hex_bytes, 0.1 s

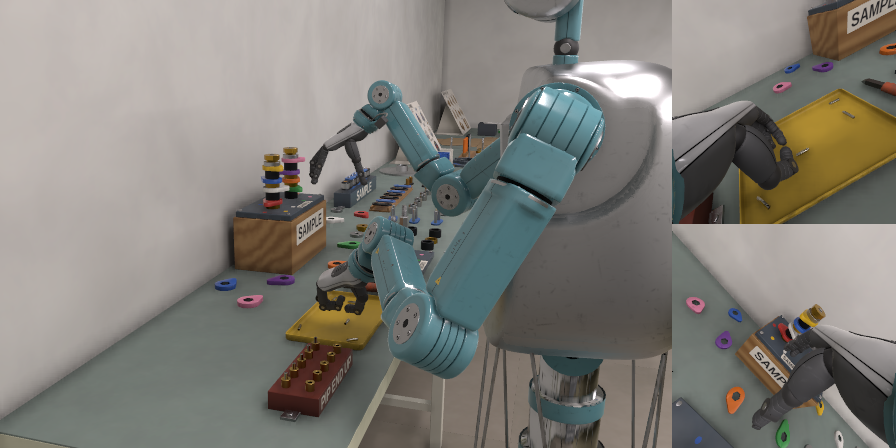R 8 298 1587, 0 100 0, -99 0 16, 96, tips 15 -12 123, 21 106 124, 4 106 125. L 15 489 1215, 10 94 32, 95 1 -33, 0, tips 18 -36 104, 19 -57 105, 6 -43 73. Base. Camera 517, 0 25 97, 100 0 0

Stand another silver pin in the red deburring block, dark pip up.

80080080080080080000080080080080080080080080080081180284A800800800F3B800800800800800800800800800800800800
